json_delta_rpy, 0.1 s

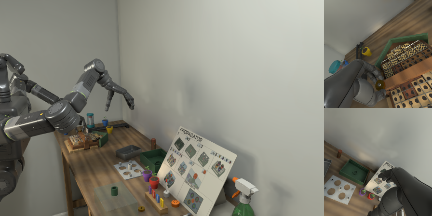R 525 -140 383, 0 0 -100, 100 9 0, 96, tips 15 -12 123, 21 106 124, 4 106 125, -13 107 122, -28 104 102. L 322 500 82, -1 0 -100, -95 -32 0, 19, tips 17 -29 124, 24 -64 126, 6 -62 125, -10 -42 57, -22 -41 51. Base. Camera 365 -1448 713, 27 93 -25, 96 -28 -1

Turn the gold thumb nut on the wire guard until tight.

{"left": {"position": {"x": 0.3, "y": 0.0, "z": 0.6}, "rotation": {"roll": -0.1, "pitch": 0.0, "yaw": 3.5}, "grip": 0.21, "thumb": {"thumb_x": 0.5, "thumb_y": 2.7, "thumb_z": 0.5}, "index": {"index_x": 0.4, "index_y": -2.0, "index_z": 0.6}, "middle": {"middle_x": -0.1, "middle_y": -1.4, "middle_z": 0.5}, "ring": {"ring_x": 0.0, "ring_y": 1.0, "ring_z": 0.2}}}
